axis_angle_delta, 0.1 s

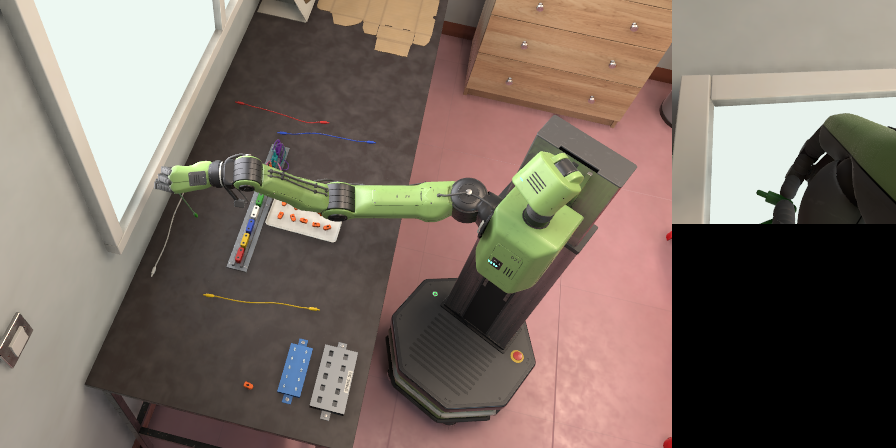R 585 -751 340, 9 -87 -49, 91 -12 39, 0, tips 18 38 106, 19 56 108, 7 45 63, -10 43 56. Base. Camera 1098 119 1669, -45 -30 -84, -65 76 7

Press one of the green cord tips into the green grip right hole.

position: -1.1 -0.6 -2.2; rotation: 0.29 0.71 -0.64 2.4; thumb: 0.0 0.6 -0.3; index: 0.1 -0.7 -0.3; middle: 0.0 0.0 0.1; ring: 0.0 0.0 0.0
